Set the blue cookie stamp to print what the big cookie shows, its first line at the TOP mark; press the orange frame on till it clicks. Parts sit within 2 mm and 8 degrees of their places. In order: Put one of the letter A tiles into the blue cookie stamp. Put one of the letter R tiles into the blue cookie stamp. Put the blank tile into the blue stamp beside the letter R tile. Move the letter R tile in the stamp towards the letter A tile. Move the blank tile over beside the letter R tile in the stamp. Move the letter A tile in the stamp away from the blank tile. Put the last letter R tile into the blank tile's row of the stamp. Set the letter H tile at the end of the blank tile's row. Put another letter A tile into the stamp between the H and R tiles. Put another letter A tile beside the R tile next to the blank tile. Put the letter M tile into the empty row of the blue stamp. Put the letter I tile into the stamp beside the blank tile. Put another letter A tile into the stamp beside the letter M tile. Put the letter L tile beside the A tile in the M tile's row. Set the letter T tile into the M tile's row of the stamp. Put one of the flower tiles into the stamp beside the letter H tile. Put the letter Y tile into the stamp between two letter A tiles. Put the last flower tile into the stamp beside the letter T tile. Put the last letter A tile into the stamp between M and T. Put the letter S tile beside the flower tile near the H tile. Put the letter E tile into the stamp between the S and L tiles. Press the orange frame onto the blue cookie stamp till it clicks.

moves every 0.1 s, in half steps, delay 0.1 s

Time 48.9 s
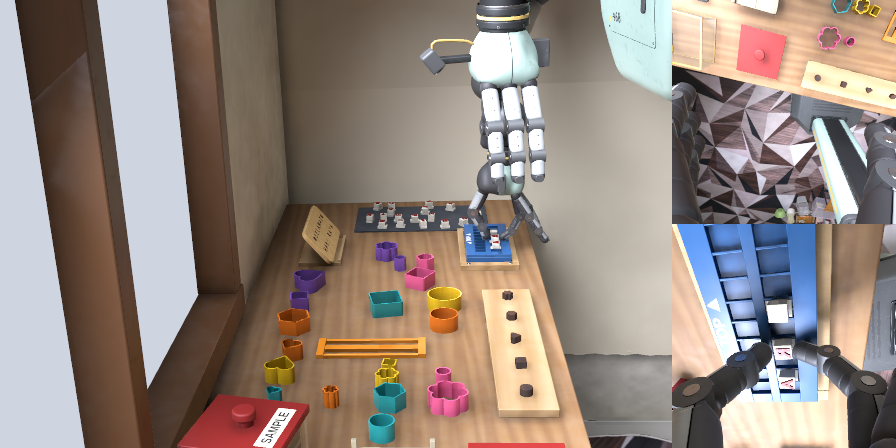C519 R568671706492600498599508488016t500481644i523588640m500515645r477594636e596557768 L543580531500600500492500600126t500576645i523426647m500426647r477426647e610479506

R502494501i500509493r500504496
Ri500504496r500504497
Rr500504496
Rm500501500r500504496
R503496499
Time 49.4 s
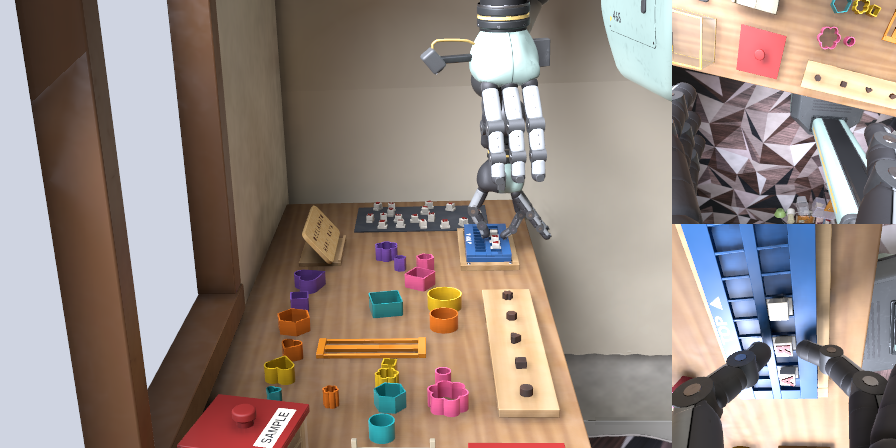C519 R567670706492600498599508488019t500480645i523597634m500517646r477598633e596557768 L543580531500600500492500600126t500576645i523426647m500426647r477426647e610479506

R503486499r500502498
R502474501t500501500i500506495m500499500r500505495
R502474510500500496500i500504496r500504497
R501480521501498489500i500504496
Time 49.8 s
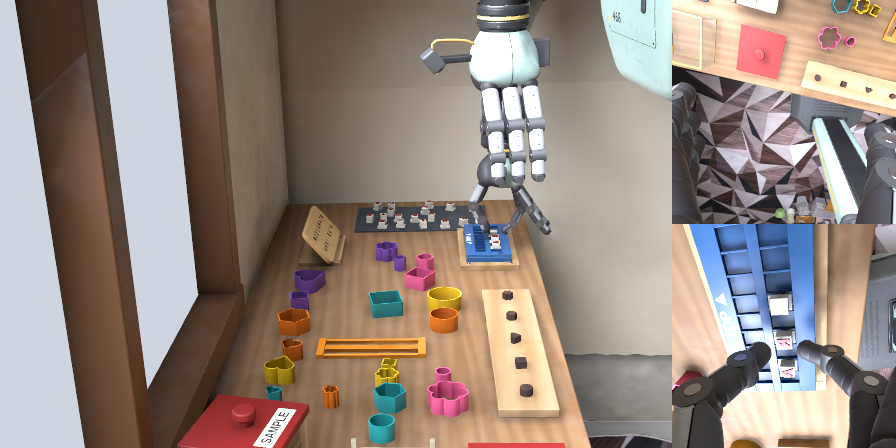C519 R568667707492600498599508488019t500481645i523599633m500518646r477597634e597555769 L543580531500600500492500600126t500576645i523426647m500426647r477426647e610479506

R502490528503496486500i500503497r500504496
R501500534504496484500r500503497
R500504527502498487500
R501506516500498491500
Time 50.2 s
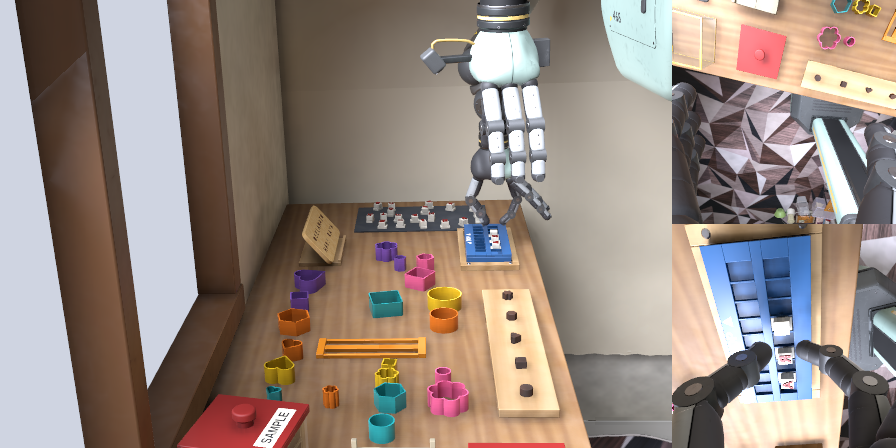C519 R568665713503600500600497490018t500481645i523602629m500517646r477601630e596553769 L543580531500600500492500600126t500576645i523426647m500426647r477426647e610479506

R503504508
hold
hold
hold
R502504496501504503500
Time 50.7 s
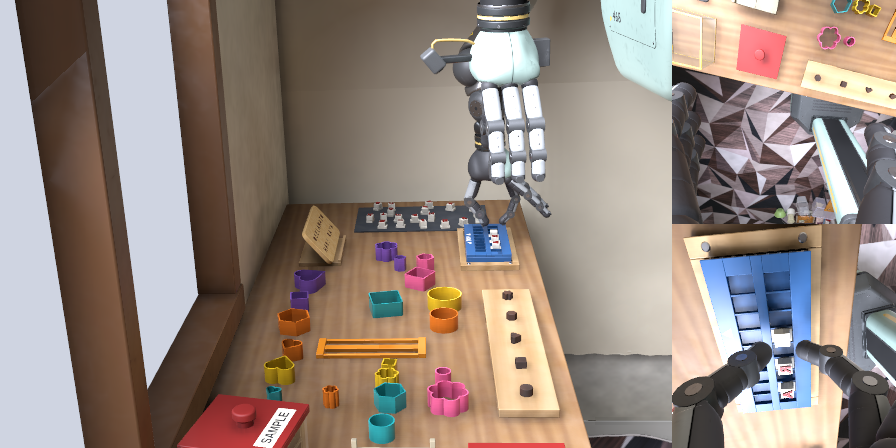C519 R568666715505600500599495491018t500481645i523603629m500517646r477602629e596553769 L543580531500600500492500600126t500576645i523426647m500426647r477426647e610479506

R502508496502506505500
R501516498502504505500
R503522499
R503518499
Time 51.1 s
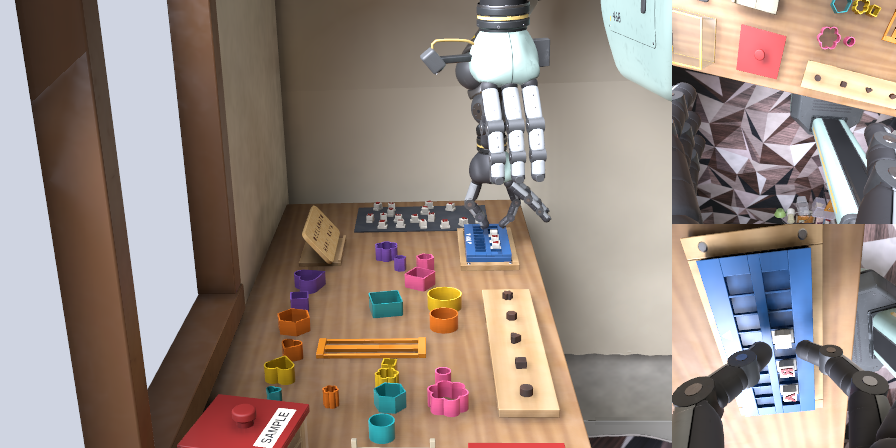C519 R568668714503600500599497488018t500481645i523603629m500517646r477602629e596554769 L543580531500600500492500600126t500576645i523426647m500426647r477426647e610479506

R500510500
R500504500
R503502499t500502500m500499500
Rt500505500m500496500
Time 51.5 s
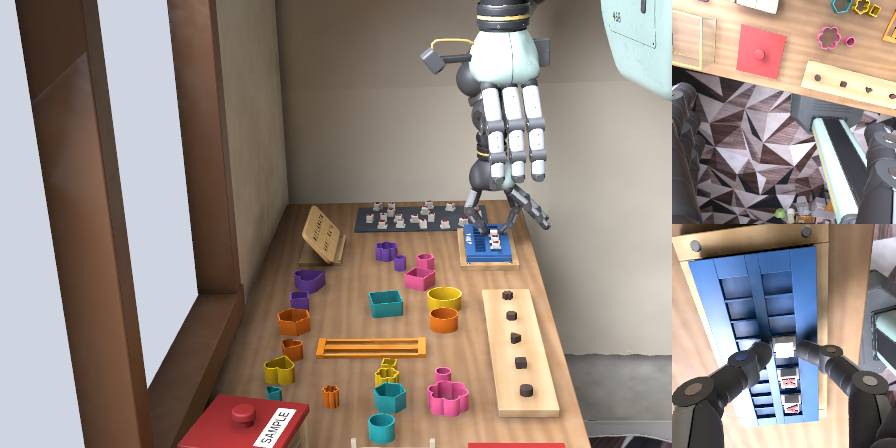C519 R568671714502600500599498488018t500481645i523603629m500517646r477602629e595556768 L543580531500600500492500600126t500576645i523426647m500426647r477426647e610479506

hold
R502500501t500502499m500499500
Rt500504498i500496504m500496498r500496503
Ri500494505r500494505
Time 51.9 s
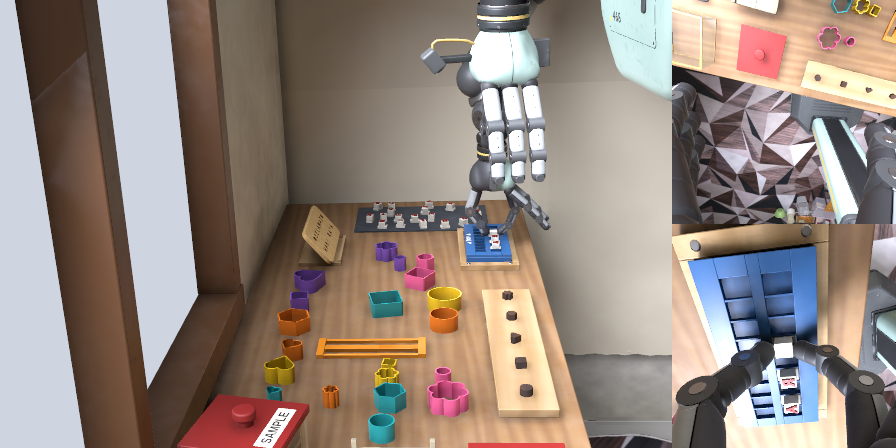C519 R568671714502600500599498488014t500483646i523603629m500515646r477602629e595556768 L543580531500600500492500600126t500576645i523426647m500426647r477426647e610479506

Ri500494505r500494505
Ri500494505r500494505
Ri500494505r500494505
Rr500493505
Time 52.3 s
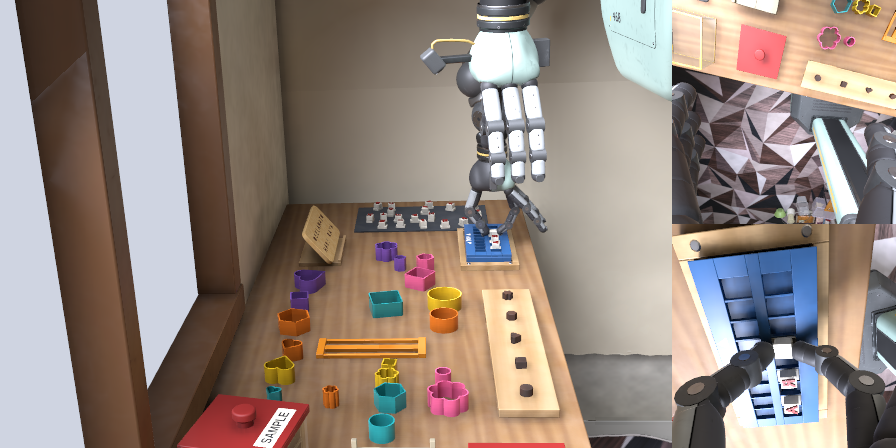C519 R568672714502600500599498488012t500483645i523597634m500513645r477596635e595556768 L543580531500600500492500600126t500576645i523426647m500426647r477426647e610479506

Ri500499501
Rr500498501
Rr500498501
R503496499r500498501
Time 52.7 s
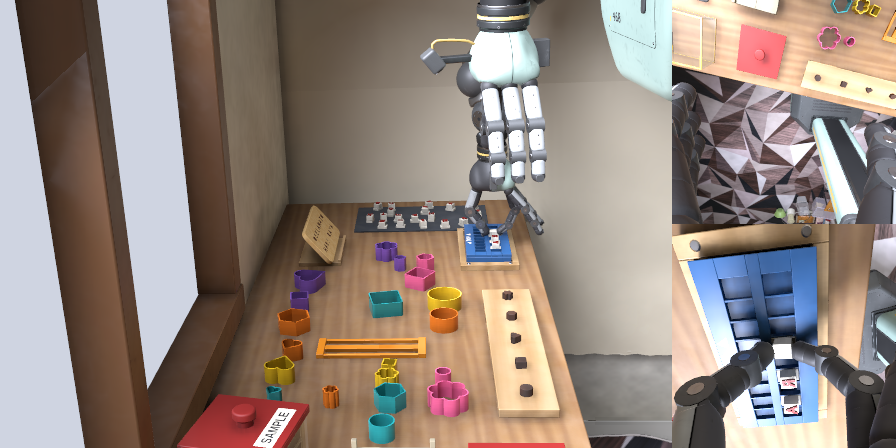C519 R568672714502600500599498488012t500483645i523593637m500513645r477589639e595556768 L543580531500600500492500600126t500576645i523426647m500426647r477426647e610479506

R503492499r500497501
R503486499r500498501
R502480501t500504499m500496499
R500478500
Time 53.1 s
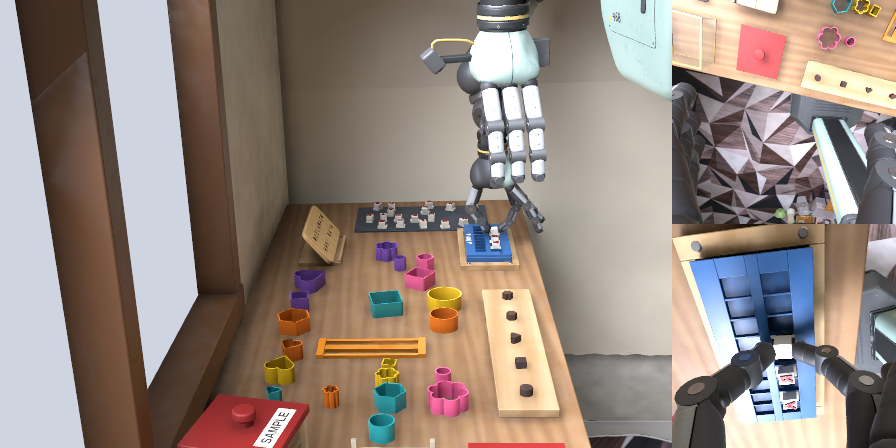C519 R568670714503600500599498488012t500484645i523594637m500513645r477586640e596555768 L543580531500600500492500600126t500576645i523426647m500426647r477426647e610479506

R501480498497500501500
R502488492487498507500
R504496488479496514500m500495499
R505498489474494516500
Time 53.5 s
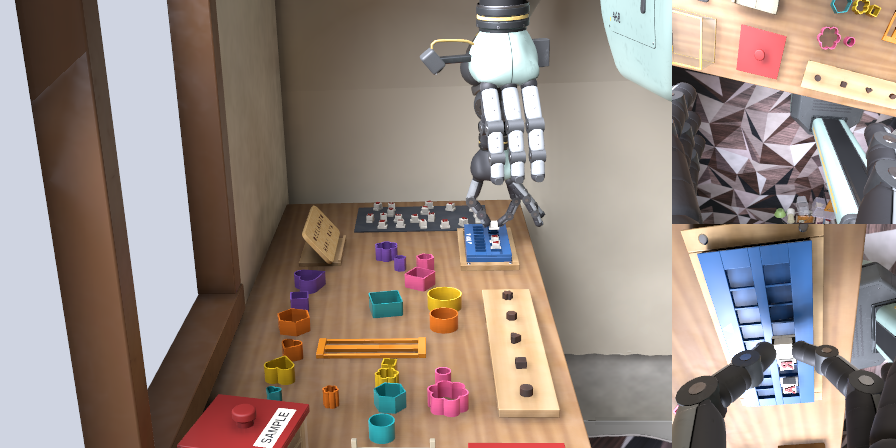C519 R568666713500600497599499489011t500485645i523594637m500513645r477587641e599551770 L543580531500600500492500600126t500576645i523426647m500426647r477426647e610479506

R505496491474494516500
R503496495
R502498496496500504500
R499500497t500504499m500494498
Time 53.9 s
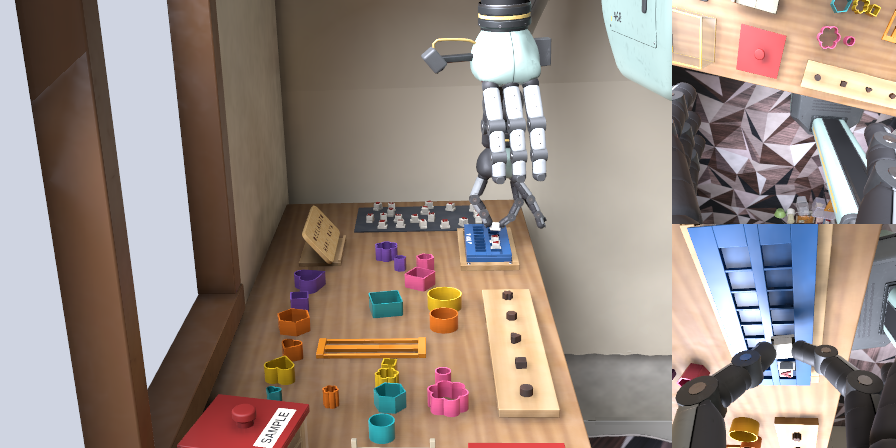C519 R568666711491598481599508492011t500485645i523594637m500513646r477587641e606544772 L544579531500600500492500600126t500576645i523426647m500426647r477426647e610479506

hold
hold
R503508499497502501500
R501518498496504503500
